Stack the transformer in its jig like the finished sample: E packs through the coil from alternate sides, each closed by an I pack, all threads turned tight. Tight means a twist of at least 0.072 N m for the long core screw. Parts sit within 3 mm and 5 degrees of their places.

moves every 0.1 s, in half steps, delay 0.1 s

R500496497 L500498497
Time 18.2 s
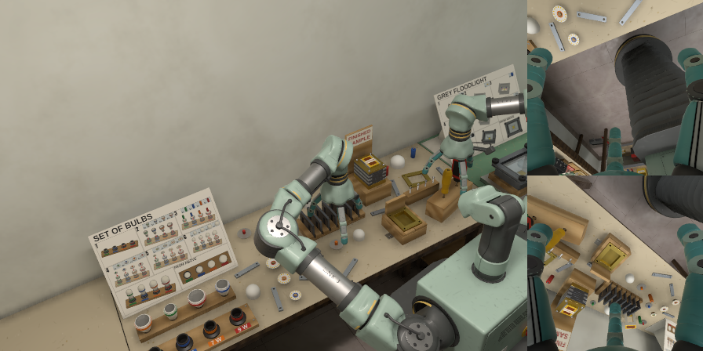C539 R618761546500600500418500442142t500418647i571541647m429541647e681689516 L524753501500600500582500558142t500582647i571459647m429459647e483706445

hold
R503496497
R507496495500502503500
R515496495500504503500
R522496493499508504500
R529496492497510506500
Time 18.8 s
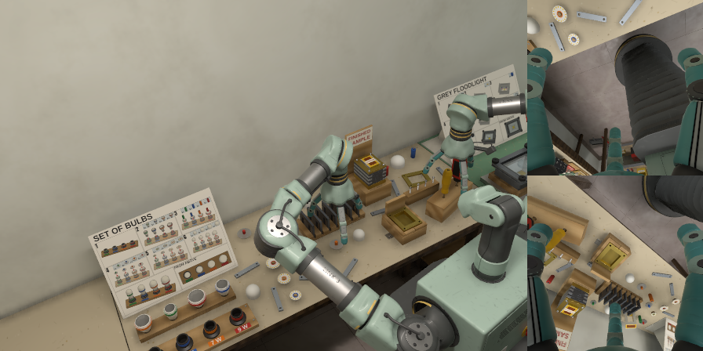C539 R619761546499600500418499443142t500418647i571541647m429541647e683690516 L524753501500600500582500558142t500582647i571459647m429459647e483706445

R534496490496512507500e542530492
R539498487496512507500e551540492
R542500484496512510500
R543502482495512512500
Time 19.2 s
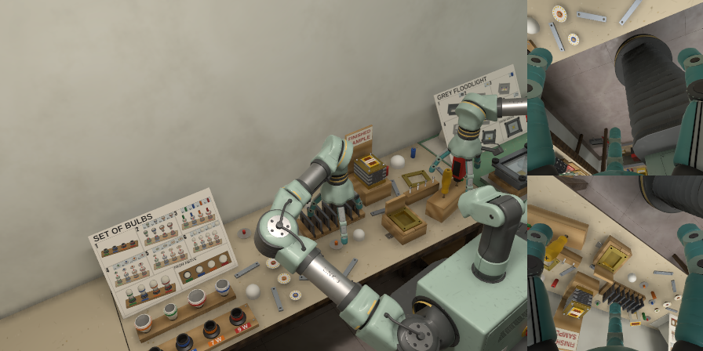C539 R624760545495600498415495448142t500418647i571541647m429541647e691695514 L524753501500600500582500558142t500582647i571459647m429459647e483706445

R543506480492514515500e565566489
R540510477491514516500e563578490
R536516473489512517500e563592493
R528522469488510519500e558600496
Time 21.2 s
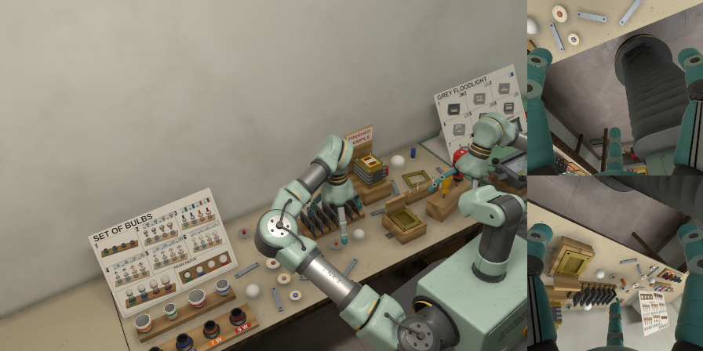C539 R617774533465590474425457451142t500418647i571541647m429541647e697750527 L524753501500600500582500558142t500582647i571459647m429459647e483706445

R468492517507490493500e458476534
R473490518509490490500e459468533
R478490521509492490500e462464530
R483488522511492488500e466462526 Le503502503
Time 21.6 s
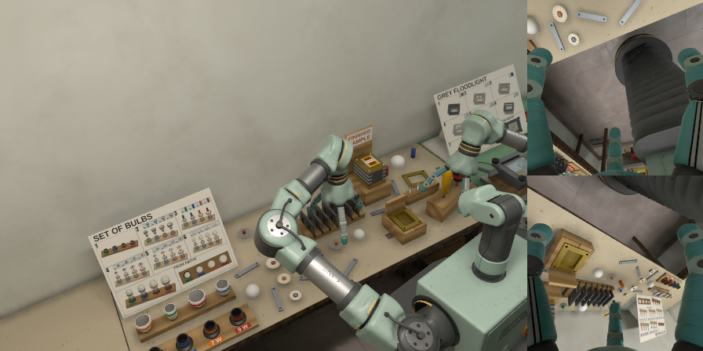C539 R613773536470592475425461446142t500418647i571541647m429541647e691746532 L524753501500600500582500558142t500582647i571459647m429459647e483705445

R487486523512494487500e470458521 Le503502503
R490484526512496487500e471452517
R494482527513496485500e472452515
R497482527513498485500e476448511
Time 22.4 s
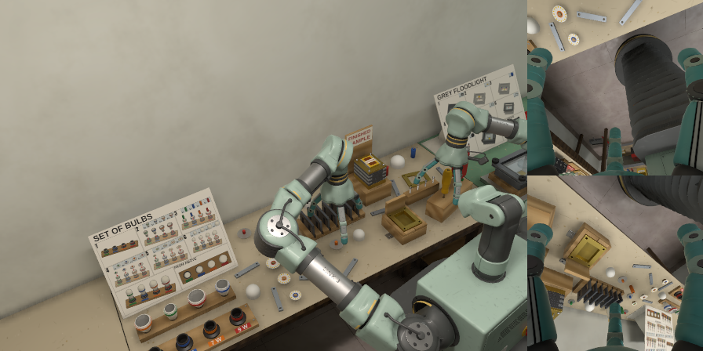C539 R612769545485598486424479439142t500418647i571541647m429541647e685732535 L524753501500600500582500558142t500582647i571459647m429459647e483705445

R512476525512504487500e487454499
R514476523512504487500e490452496
R515476522511504488500e491456495
R518478519511504488500e491460495
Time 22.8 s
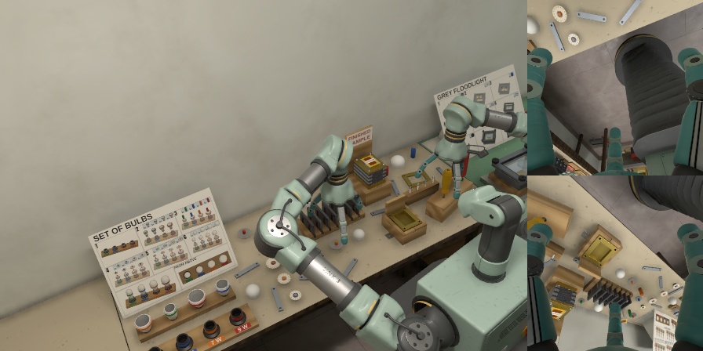C539 R614766549491599492421488439142t500418647i571541647m429541647e684725534 L524753501500600500582500558142t500582647i571459647m429459647e483705445

R516478518509504490500e494466495
R516480515508504491500e494468495
R515480513507504493500e497474494
R515484511507504493500e497476494
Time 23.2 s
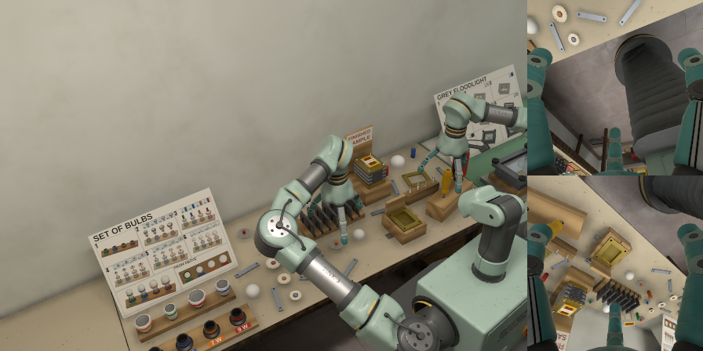C539 R616763553496600496420495441142t500418647i571541647m429541647e684720533 L524753501500600500582500558142t500582647i571459647m429459647e483705445

R513484509505504494500e496480496
R510488507e498484496
R507490504503502497500
hold
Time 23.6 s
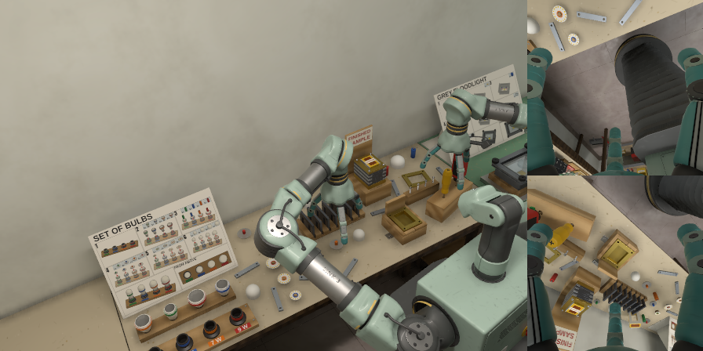C539 R618762555499600499419498442142t500418647i571541647m429541647e684718532 L524753501500600500582500558142t500582647i571459647m429459647e483705445

R501494499
R500496497501500499500
hold
hold
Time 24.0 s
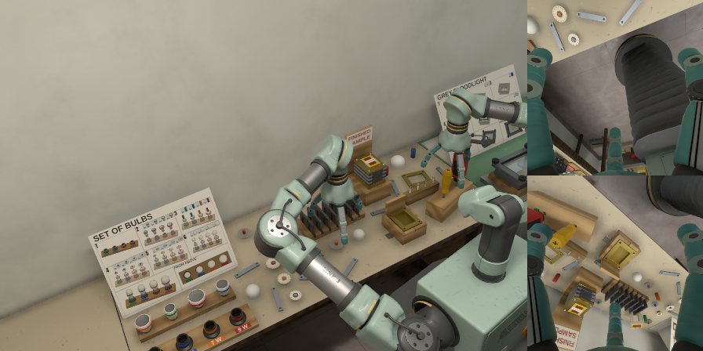C539 R619761555500600499418499442142t500418647i571541647m429541647e684717532 L524753501500600500582500558142t500582647i571459647m429459647e483705445

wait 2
R501496496
R500494494
hold
R500494494
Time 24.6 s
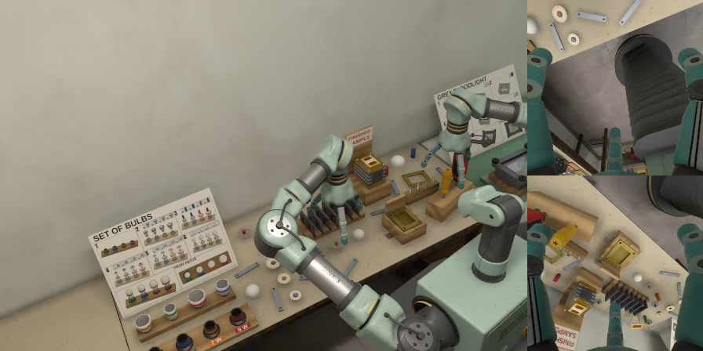C539 R619761555500600500418500442142t500418647i571541647m429541647e684717532 L524753501500600500582500558142t500582647i571459647m429459647e483705445

hold
hold
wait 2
B506496496
B516490490
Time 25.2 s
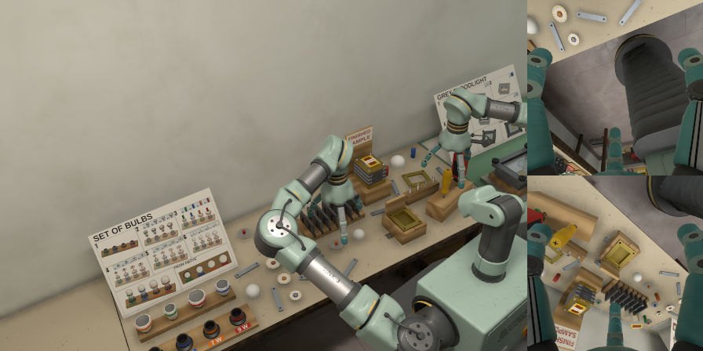C539 R619761555500600500418500442142t500418647i571541647m429541647e684717532 L524753501500600500582500558142t500582647i571459647m429459647e483705446

B528483483
B538477477
B545472473
B548470471
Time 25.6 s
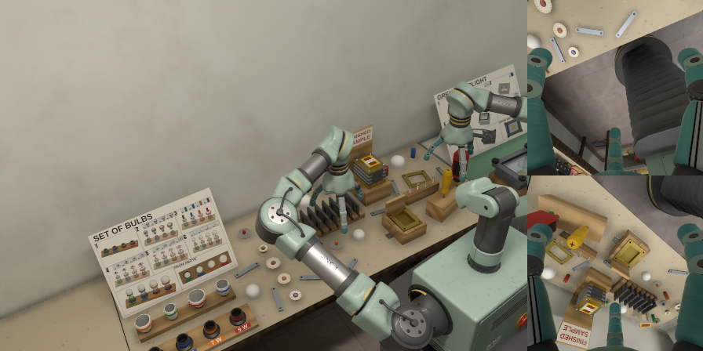C539 R625760567500600500415500447142t500418647i571541647m429541647e689717544 L527753519500600500585500553142t500582647i571459647m429459647e484706469

B547471471
B543473473
B536477477
B527483483
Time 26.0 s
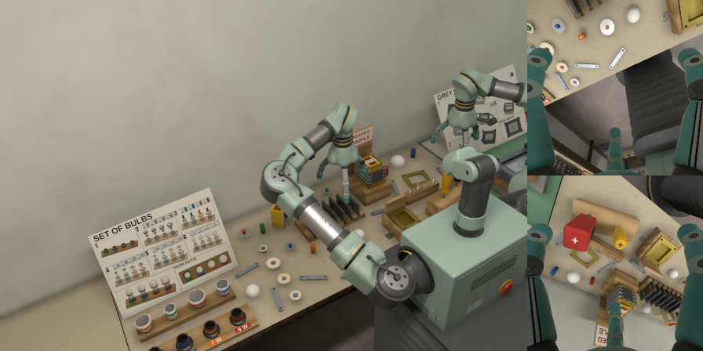C539 R636761588500600499412500453142t500418647i571541647m429541647e698717557 L535754547500600499588500547142t500582647i571459647m429459647e488705498

B516491491
hold
hold
hold
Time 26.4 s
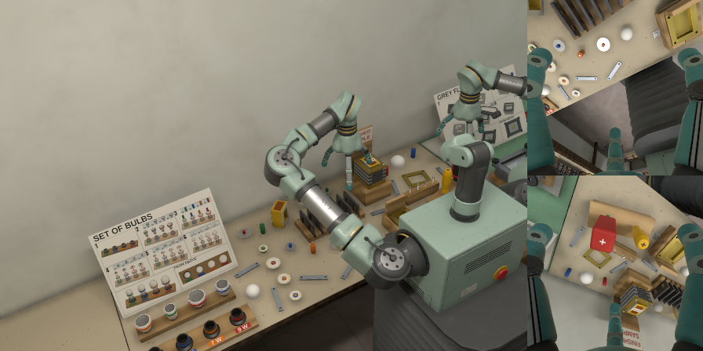C539 R639761592500600500411500455142t500418647i571541647m429541647e700717560 L537753554500600500590500545142t500582647i571459647m429459647e488705504

hold
hold
R500502506
hold
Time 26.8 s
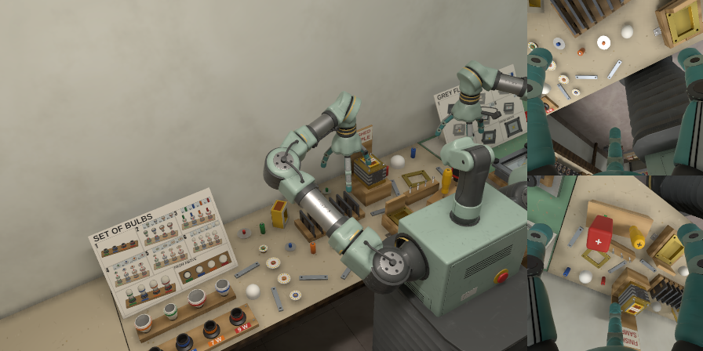C539 R639761592500600500411500455142t500418647i571541647m429541647e700717560 L537753554500600500589500545142t500582647i571459647m429459647e489705505

hold
hold
L498496493
hold
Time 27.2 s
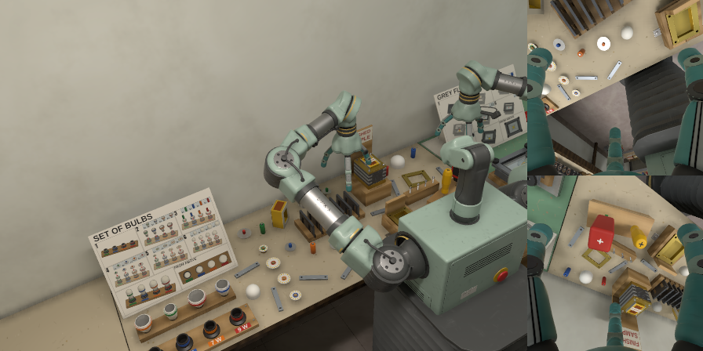C539 R639761592500600500411500455142t500418647i571541647m429541647e700717560 L537753554500600500589500545142t500582647i571459647m429459647e488705504

hold
L500490497t500496500i496502500m504502500
L498482496t500488500i489506500m511506500
L496480496500494500500t500488500i490506500m510506500
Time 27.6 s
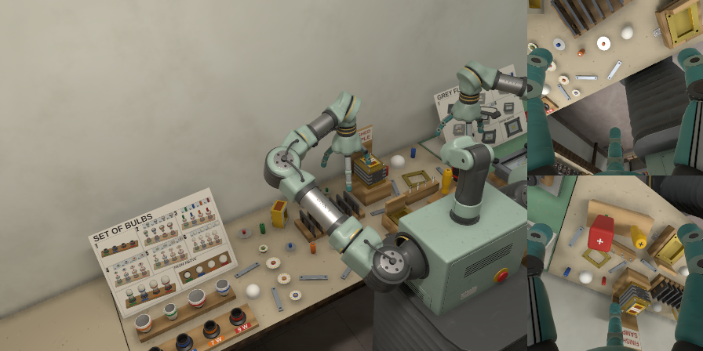C539 R639761593500600500411500455142t500418647i571541647m429541647e700717560 L537753554500600500589500545142t500579647i568460647m432460647e489705504

L492484500500486500500t500490500i491506500m509506500
R498496496 L480490507500464500500t500494500i491506500m509506500
L465494514500440500500t500495500i490506500m510506500
L451496521500414500500t500495500i490505500m510505500
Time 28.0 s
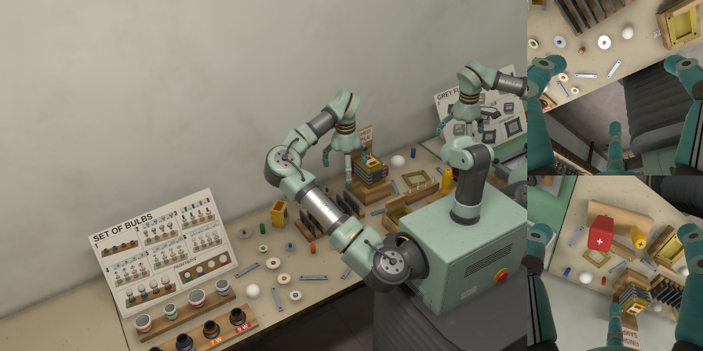C539 R639761592500600500411500455142t500418647i571541647m429541647e700717560 L535751555500600500582500557110t500565647i554469647m446469647e489704504

L442498525500398500500t500494500i490505500m510505500
L438498527500388500500t500493500i496502500m504502500
L436498528501384501500t500492500i496502500m504502500
L436498528501382501500t500491500i497502500m503502500
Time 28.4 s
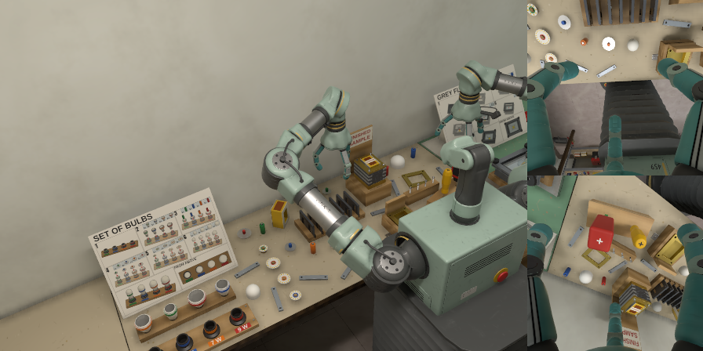C539 R639761592500600500411500455142t500418647i571541647m429541647e700717560 L526751560500600500541500591093t500557647i546473647m454473647e487706503

L436498528501382501500t500499500i495503500m505503500
L436498528500382500500t500489499i480512496m520512496
L435500530500382500500t500498500i500500499m500500499e499520513
L435498530500382500500t500500499i503498500m497498500e501522514
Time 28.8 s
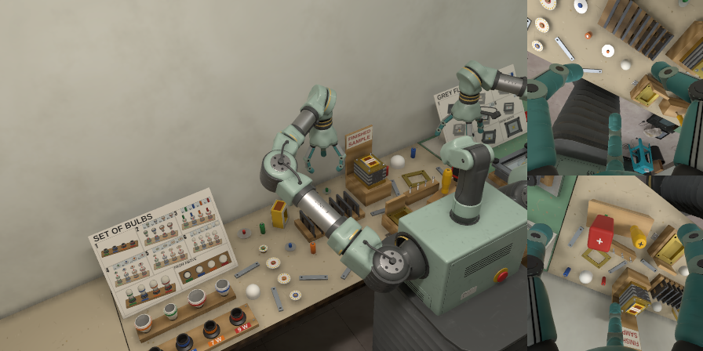C539 R639761592500600500411500455142t500418647i571541647m429541647e700717560 L518751564500600500488500599070t500549647i535480646m465480646e486707503

L433498529500380500500t500502500i510494501m490494501
L435500527500380500500
L435504527499380501500
L436518528499382501500
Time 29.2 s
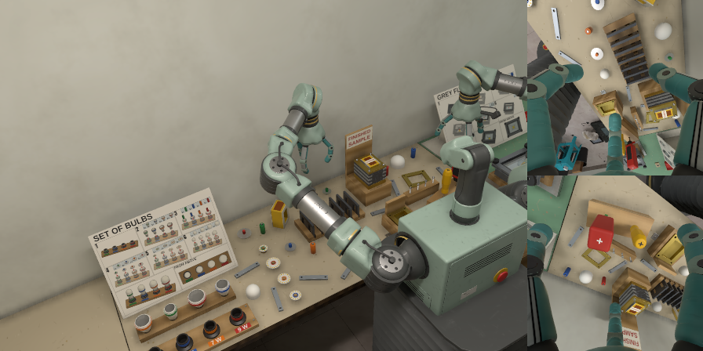C539 R639761592500600500411500455142t500418647i571541647m429541647e700717560 L508751569501600500432500574084t500550647i543475646m457475646e485710504

L436540528499382501500
L436572528501382501500
L436598528501382501500
L433618529501382501500
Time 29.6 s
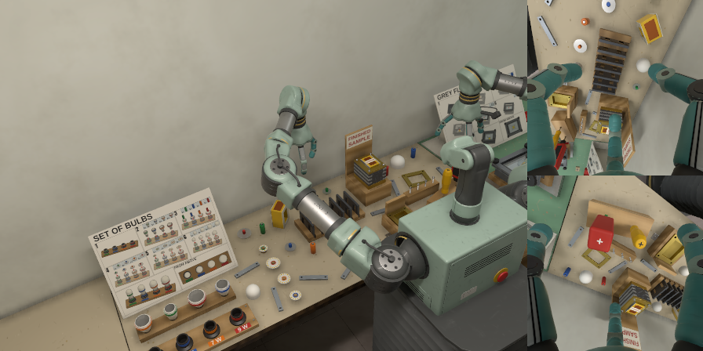C539 R639761592500600500411500455142t500418647i571541647m429541647e700717560 L499757574500600500402500521085t500550647i543475646m457475646e485717507

L433626529500382500500
L433630529500380500500
L436632528500380500500
L436632528501382501500
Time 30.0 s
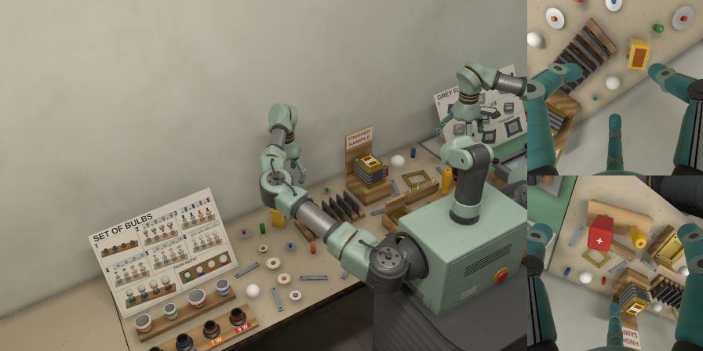C539 R639761592500600500411500455142t500418647i571541647m429541647e700717560 L489776579500600500408500460085t500550647i543475646m457475646e483732510

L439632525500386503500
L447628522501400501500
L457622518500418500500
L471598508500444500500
